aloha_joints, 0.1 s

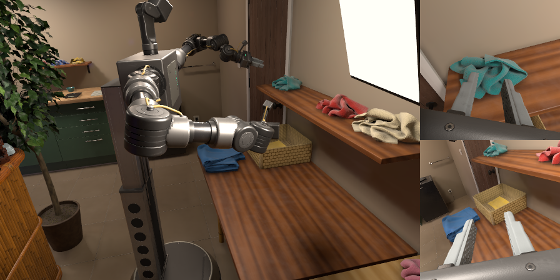R joints 81 79 -96 110 -10 43 -111, 484 -296 476, 23 95 -20, 97 -23 0, 40. L joints 129 72 -117 132 -52 -45 -63, 575 417 582, 94 8 -34, -6 -93 -37, 33. Torso joints 940. Base. Camera 343 -1200 822, -5 92 -40, 100 3 -6
[2.243, 1.258, -2.036, 2.304, -0.901, -0.790, -1.099, 0.30, 1.410, 1.380, -1.670, 1.922, -0.166, 0.747, -1.932, 0.36, 0.940, 0.000, 0.000, 0.000]

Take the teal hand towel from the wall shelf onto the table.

[2.163, 1.363, -2.012, 2.269, -0.660, -0.750, -1.522, 0.30, 1.410, 1.380, -1.670, 1.922, -0.166, 0.747, -1.932, 0.36, 0.940, 0.000, 0.000, 0.000]
